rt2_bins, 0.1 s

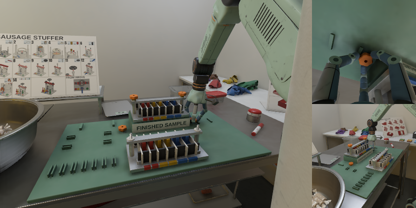R 508 -176 895, 4 2 -100, 18 98 3, 34, tips 0 -21 147, 24 13 147, -23 13 147. Base. Camera -62 267 1225, 86 -36 -35, -38 -92 2

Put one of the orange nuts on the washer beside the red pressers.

0 128 128 128 128 128 128 199 128 130 128 128 128 128 128 128 128 128 128 128
